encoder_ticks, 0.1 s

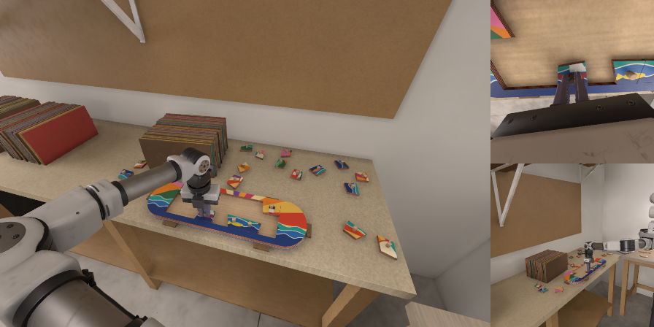R joints -82 99 100 108 85 77 -30, 661 234 37, 1 0 -100, 9 -100 0, 10. Torso joints 683. Base. Head 11 39. Camera 254 16 606, 77 15 -63, 19 -98 0
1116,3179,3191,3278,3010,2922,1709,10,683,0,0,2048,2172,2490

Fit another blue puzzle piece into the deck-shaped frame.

1116,3180,3191,3277,3010,2922,1709,24,683,0,0,2048,2172,2490
